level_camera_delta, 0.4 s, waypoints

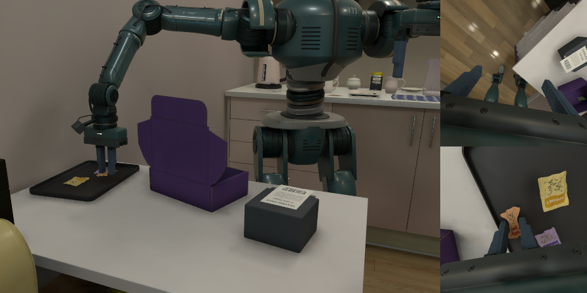R -313 335 995, -2 100 -2, -94 -1 35, 21. L 426 46 790, 0 100 0, -99 0 -14, 110. Base. Camera 377, 0 26 97, 100 -1 0

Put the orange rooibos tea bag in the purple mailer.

R500454501500500500499 L500500500
